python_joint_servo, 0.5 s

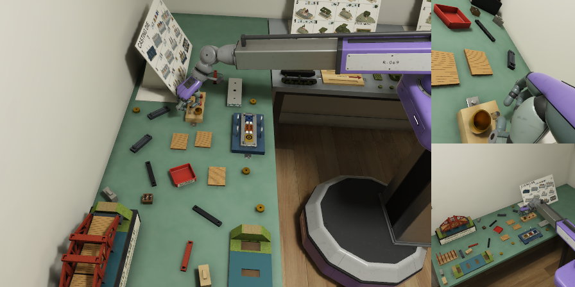R joints 12 78 314 33 -58 -64, 890 -78 41, 0 0 -100, 78 63 0, 7, tips 17 30 104, 18 66 105, 6 36 86, -9 32 78, -18 32 70. Torso joints 702. Base. Camera 746 916 975, 2 -66 -75, -100 -6 2
arm.servo_j([0.206, 1.369, 0.314, 0.583, -1.006, -1.111])
arm.gripper.move(0.007)
arm.move_thumb(0.017, 0.030, 0.104)
arm.move_index(0.018, 0.066, 0.105)
arm.move_middle(0.006, 0.036, 0.086)
arm.move_ring(-0.009, 0.032, 0.078)
arm.move_little(-0.018, 0.032, 0.070)
torso.move(0.702)
base.move(0.000, 0.000, 0.000)

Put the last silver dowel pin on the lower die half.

arm.servo_j([0.206, 1.348, 0.318, 0.592, -0.992, -1.131])
arm.move_thumb(0.017, 0.029, 0.103)
arm.move_little(-0.018, 0.033, 0.071)
